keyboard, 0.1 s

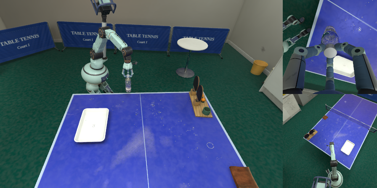R -104 858 1280, 0 100 0, -1 1 -100, 25, tips 0 -19 146, 18 10 146, -18 10 146. Base. Camera 1178, 2 65 76, 100 -3 0

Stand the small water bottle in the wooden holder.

> x15 B 4 2 0.0
